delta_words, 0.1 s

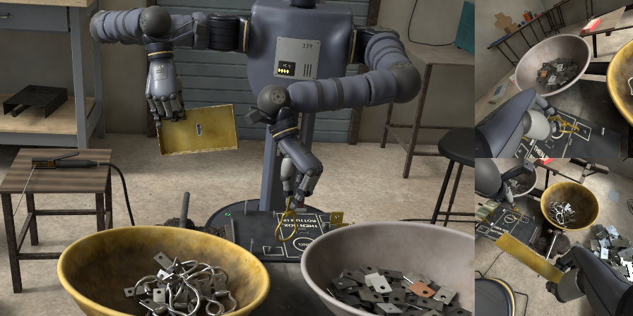R -106 456 1232, 29 90 32, -5 35 -93, 3, tips 14 34 124, 21 51 125, 4 51 122, -12 48 120, -28 88 110. L 155 559 1015, -12 98 -17, -79 1 61, 0, tips 15 -39 124, 19 -51 126, 6 -45 62, -10 -43 56, -22 -41 51. Base. Camera 1296, 3 42 91, 100 -6 0

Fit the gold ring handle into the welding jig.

R up 1 tipaway 0 close 3t503535483i499486494m500494498r500500500l501500500 L right 9 cw 9t503487495i500513495m500500500r500500500l500500500 B500500500
